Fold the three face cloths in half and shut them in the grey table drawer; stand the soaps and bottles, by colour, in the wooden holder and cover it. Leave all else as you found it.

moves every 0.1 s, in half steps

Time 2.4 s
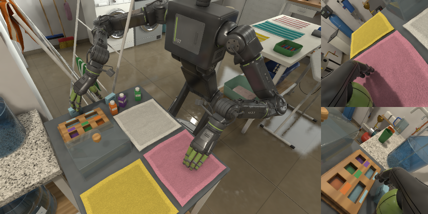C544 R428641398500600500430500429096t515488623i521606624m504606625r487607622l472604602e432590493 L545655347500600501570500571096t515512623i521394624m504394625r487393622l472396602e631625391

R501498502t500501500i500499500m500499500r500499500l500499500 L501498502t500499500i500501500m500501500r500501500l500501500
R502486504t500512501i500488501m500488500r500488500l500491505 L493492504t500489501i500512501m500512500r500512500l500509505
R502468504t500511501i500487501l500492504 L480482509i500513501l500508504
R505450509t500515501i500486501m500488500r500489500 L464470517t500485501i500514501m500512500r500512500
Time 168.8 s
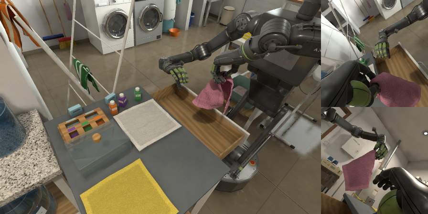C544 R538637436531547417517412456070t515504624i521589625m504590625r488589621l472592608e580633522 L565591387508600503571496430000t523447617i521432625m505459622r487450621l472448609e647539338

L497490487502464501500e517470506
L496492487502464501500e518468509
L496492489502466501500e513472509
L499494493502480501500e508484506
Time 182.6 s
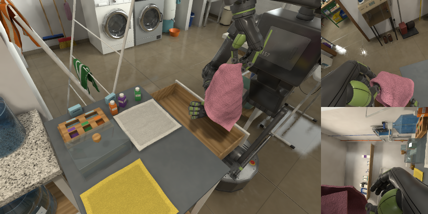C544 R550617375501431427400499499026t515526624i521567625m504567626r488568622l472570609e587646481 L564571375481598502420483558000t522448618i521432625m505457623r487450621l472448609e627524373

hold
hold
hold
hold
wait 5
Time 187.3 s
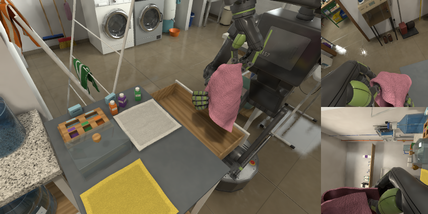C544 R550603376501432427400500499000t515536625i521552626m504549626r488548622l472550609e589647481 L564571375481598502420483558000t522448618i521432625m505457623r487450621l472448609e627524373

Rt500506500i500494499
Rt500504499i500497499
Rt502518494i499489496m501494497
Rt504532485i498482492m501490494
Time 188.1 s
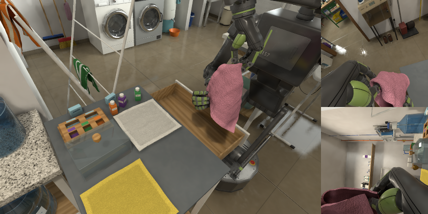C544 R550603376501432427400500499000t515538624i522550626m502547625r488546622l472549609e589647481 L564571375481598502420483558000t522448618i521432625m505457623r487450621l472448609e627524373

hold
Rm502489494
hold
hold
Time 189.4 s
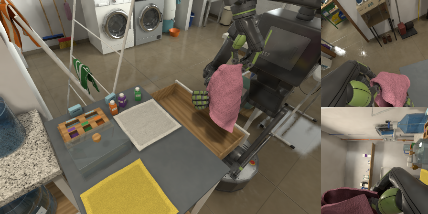C544 R550603376501433426400500498000t515538624i522550626m505548626r488546622l472549609e589647482 L564571375481598503422484560000t522448618i521432625m505457623r487450621l472448609e627523372

R496492507516496504500 L509504482496520498500e509506473
R494490508520494505500 L512506477495526497500e509512464
R494490508523492507500 L511510474496528496500e512510466
R492490507523494507500 L509510473496530496500e513508469
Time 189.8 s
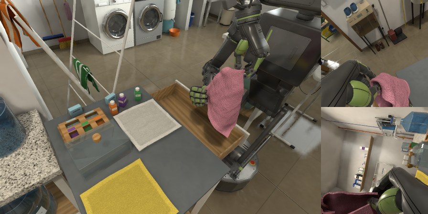C544 R549602377507445417400497493000t515538624i522550626m505548626r488546622l472549609e589646487 L566573370484599503434487574000t522448618i521432625m505458623r487450621l472448609e630525366

R492490507523494507500e501500516 L508508475495530497500e514506471
R493490505523492507500 L506508474495528497500e517502475
R495488506522492509500 L505508476495528497500
R496486504522494509500 L504508475495528497500
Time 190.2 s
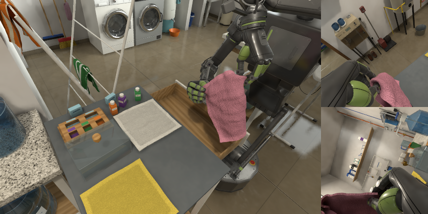C544 R547600378515460410401493487000t515538624i522550626m505548626r488546622l472549609e586645492 L567575364487599503451491587000t522447618i520432625m505458622r487450621l472448609e633525360

R494488504523494507500 L502508474495530497500
R492492503523492507500 L501508476495528497500
R493492501523492507500 L501510476495528497500
R492490498524494510500 L502510474492528498500
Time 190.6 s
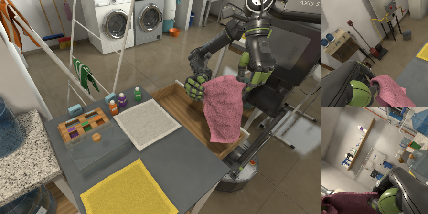C544 R546599378521477405402490480000t515538624i522550626m505548626r488546622l472549609e566632500 L567578359490599502471496596000t523447618i520432625m505459622r487450621l472448609e637526356

R490488497525494513500 L500510473491528500500
R489488495525492513500 L498508472490528502500
R487488491525492513500 L498508472490528502500l500501500
R485490490525494513500 L496510471491528500500
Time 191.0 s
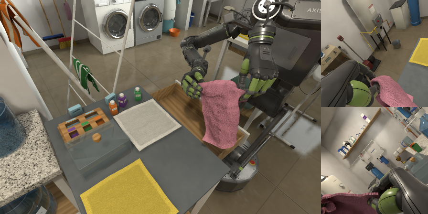C544 R542598377528499404405485472000t515538624i522550626m505548626r488546622l472549609e552615503 L565581352490599496495503600000t523447617i520432625m505459622r487450621l472448610e641526351

R486490488525494513500e445406497 L495510470489528499500e517504484
R487490487526492511500e447392494 L494510472490528502500e516502486
R486488488524494510500e453378488 L495508475490526502500
R487488489521494511500t505538480e462374486 L496508478491522500500
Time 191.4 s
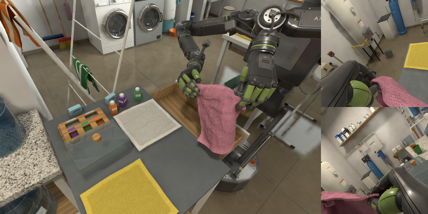C544 R539597374532516406407484466000t515538624i522550626m505548626r488546622l472549609e541593502 L563583347489599492514510599000t523447617i520432625m505460622r487450621l472449609e645527347

R486490488521494513500e473374478 L494506477493522501500
R485490486522494513500e484372470 L489508477492526503500e508506488
R482490487523494516500e493380465 L488510474491528504500e516516477
R482488487520494519500e502400465 L488508474492528507500e521520472
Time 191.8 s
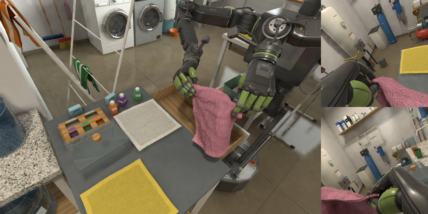C544 R535596372533533412411481459000t515539624i522550626m505548626r488546622l472549609e537567496 L560585341486598488532516593000t524447617i520432625m505460621r487450621l472449609e648529343

R483490485519496521500e506420465 L488508474494528508500
R484490483519496521500e510428462 L487510476494528508500
R482490482519494521500e512434457 L487510476494528508500
R481490479519494521500e515438456 L486508475492528507500
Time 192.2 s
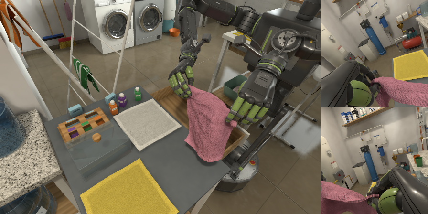C544 R530594368530551419417473452000t515539624i522550626m505548626r488546622l472549609e539551489 L556588335477597488552523582000t524447617i520432625m505461621r487450621l472449609e653533338

R481490479517496520500e518444455 L484510474492528507500
R480490481517496520500e520450456 L484510474494526508500
R479490479517496520500e521456454 L484508474493526510500
R478490478517496520500e522460451 L484508474493528510500
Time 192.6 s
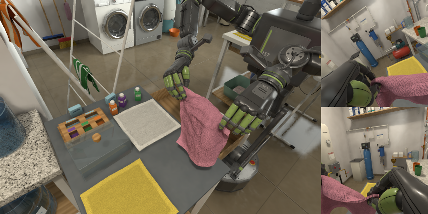C544 R526593364525563426422468447000t515539624i522550626m505548626r488546622l472549609e543540480 L552590331470595488565529570000t524446617i520432625m505461621r487450621l472449609e657538333

R481492479516496517500e521468454 L485508477494526508500
R487492485513496513500e518476464 L487506480496518504500
R493494492507498508500e512486477 L493502487498510504500
hold
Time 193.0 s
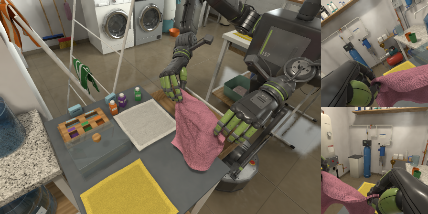C544 R522593360520572433426466441000t515539624i522550626m505548626r488546622l472549609e547534473 L549592326465593490573534559000t524446617i520432625m505461621r487450621l472449609e659542331

R500496504501500503500 L502496501499502502500
R500498504
hold
L502498501
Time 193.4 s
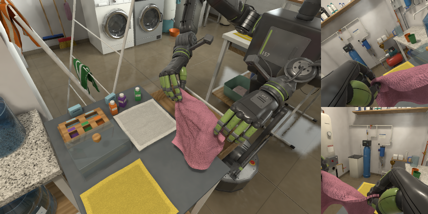C544 R522592360519572434427466441000t515539624i522550626m505548626r488546622l472549609e547534472 L549592326464593490574535558000t524446617i520432625m505461621r487450621l472449609e659542331

hold
hold
hold
hold
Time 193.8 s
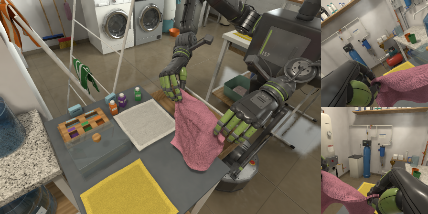C544 R522592360519572434427466441000t515539624i522550626m505548626r488546622l472549609e547534472 L549592326465593490574535558000t524446617i520432625m505461621r487450621l472449609e659542331

hold
hold
hold
hold
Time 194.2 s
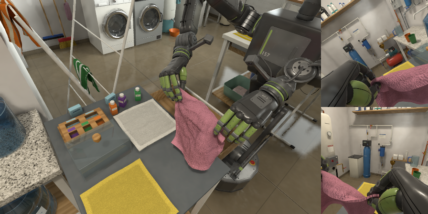C544 R522592360519572434427466441000t515539624i522550626m505548626r488546622l472549609e547534472 L549592326465593490574535558000t524446617i520432625m505461621r487450621l472449609e659542331

hold
hold
L502498501
R496500498 L495504497
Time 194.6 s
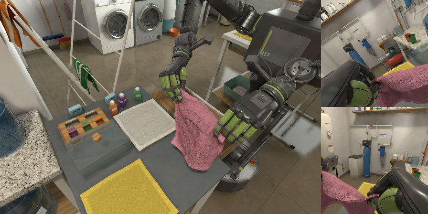C544 R522592360519572434427466441000t515539624i522550626m505548626r488546622l472549609e547534472 L548592326464593490574535558000t524446617i520432625m505461621r487450621l472449609e659542331

R489502490498500504500 L487514494499500502500
R481508484497500505500 L479524489498502504500
R476510481499502506500 L472530484498502504500
R475514479499502506500 L470534483498502504500
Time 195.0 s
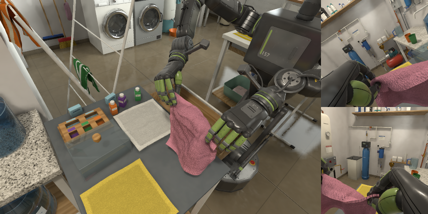C544 R517595356516572433428462442000t515539624i522550626m505548626r488546622l472549609e546538469 L543599323463592489573536557000t524446617i520432625m505461621r487450621l472449609e655546331

R477516479496500507500 L473534487497504505500
R480516481496500507500 L475536487496504504500
R479518483496502507500 L476536486496502504500
R481518484498502508500 L477536488497502505500e473532504
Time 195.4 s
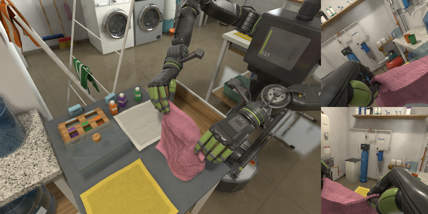C544 R511599351512572431429458443000t515539624i522550626m505548626r488546622l472549609e543545465 L537607320460591488574540555000t524446617i520432625m505461621r487450621l472449609e650553331

R481522484498502508500 L479538487498502504500e475532505
R482522482496502507500 L480540486498502504500e475536505
R481526484497502505500 L479540485496504503500e474538507
R480528486499502506500 L479542485496504504500e476540508
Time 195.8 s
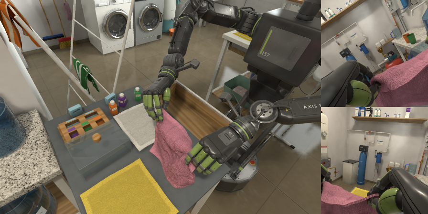C544 R506605347508571430431453445000t515539624i522550626m505548626r488546622l472549609e542553462 L531616316457590487574543552000t524446617i520432625m505461620r487450621l472449609e645560332

R482532487498502508500 L481542488
R489534490498502508500 L487542491498502504500
R496534494499502506500 L493540496498504504500
R504536500499502506500 L502538501
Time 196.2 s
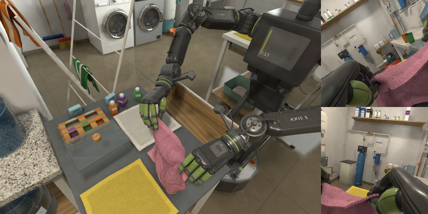C544 R504613345503571430432450446000t515539624i522550626m505548626r488546622l472549609e542561458 L528626315455588487574545550000t524446617i520432625m505461620r487450621l472449609e642569333

R513536509 L509536504501500498500
R524536519500502504500 L515532510
R529536523500502504500 L519530516502500496500
R529528523500502504500 L521524517
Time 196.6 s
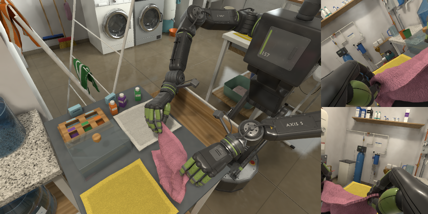C544 R507621348500571430433448447000t515539624i522550626m505548626r488546622l472549609e541563458 L531632316457589488575543550000t524446617i520432625m505461620r487450621l472449609e643574332

R523522521 L517516515
R514508512 L512506508
hold
hold
hold
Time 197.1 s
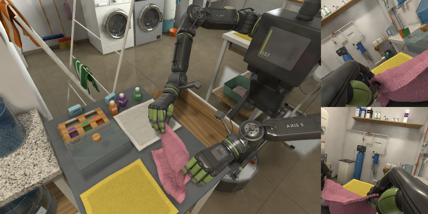C544 R510624351499571430433447447000t515539624i522550626m505548626r488546622l472549609e541563459 L533635318457590488575543550000t524446617i520432625m505461620r487450621l472449609e645575331

hold
L503498504
L502498505
hold
L501498503
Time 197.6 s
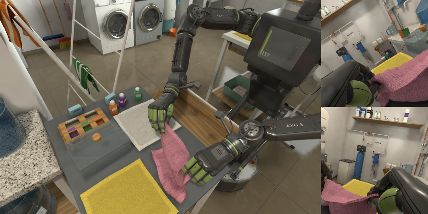C544 R510624351499571430433447447000t515539624i522550626m505548626r488546622l472549609e541563459 L533635318457590488575543550000t524446617i520432625m505461620r487450621l472449609e645575331

hold
hold
R509500509499500502500e496512509 L506498505503500499500
R517502515e494510513 L512498508504500497500e496490500
R524508519499500502500e494510517 L517500511502500496500e501486498
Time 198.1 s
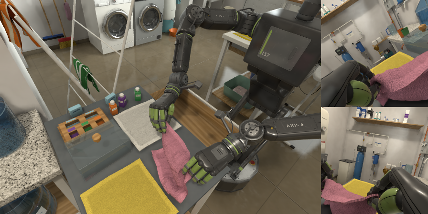C544 R512625352499571430434447447000t515539624i522550626m505548626r488546622l472549609e540563461 L534635319458590489576541551000t524446617i520432625m505461620r487450621l472449609e645574331

R528508521498500504500e493514519 L520500514503500495500
R530514524e492520521 L521504515504500493500
R530512524499500502500e493518519 L521504515504502496500
R530516521501500503500e494522517 L521506513504502496500
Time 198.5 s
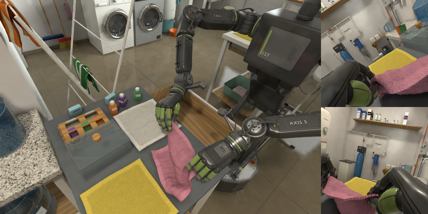C544 R518628357497571429435445448000t515539624i522550626m505548626r488546622l472549609e539566466 L538637322462592492577537552000t524446617i520432625m505461620r487450621l472449609e647572330

R528516521500500504500e494526521 L520506514503500495500
R528516521 L519508516504500493500
R527518522499500502500 L520508514504500493500
R525518521e496522512 L518506513504500493500
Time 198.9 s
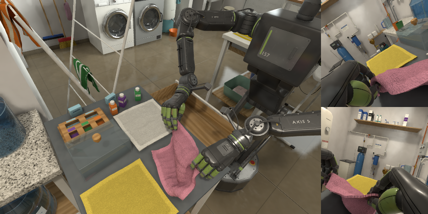C544 R523632361496570429436444448000t515539624i522550626m505548626r488546622l472549609e538570470 L542639325466594494579532552000t524446617i520432625m505462620r487450621l472449609e648571329

R526522520501502503500e497530514 L518510513504500491500
R526522520e498530513 L515512514504500491500
R524524519e500524504 L515514514504500493500
R526526520501500503500e500520504 L517518515504500493500
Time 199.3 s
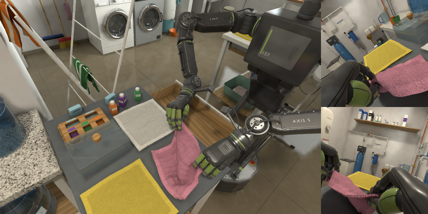C544 R528637365494571430436443448000t515539624i522550626m505548626r488546622l472549609e537575473 L545642328472596497581526553000t524446617i520432625m505462620r487450621l472449609e648569329

R526524520e500526509 L516516513504500491500
R524524519501502503500e501534512 L516516513504500491500
R522522518e502530510 L515516514504500491500
R524524519502502501500 L515520514504500491500
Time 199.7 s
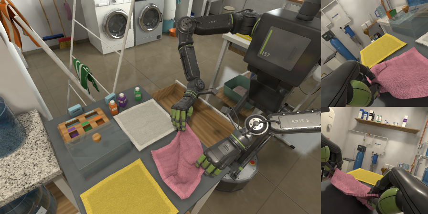C544 R533642368492571430436442449000t515539624i522550626m505548626r488546622l472549609e537581476 L549645330477597499582520554000t524446617i520432625m505462620r487450621l472449609e648569329

R524526519504502502500 L514522512503500490500
R524526519503502504500e504526502 L515522510503500490500
R523524516503502504500e504534509 L514520512503498490500
R520520514504502502500e504528509 L511518510503498490500
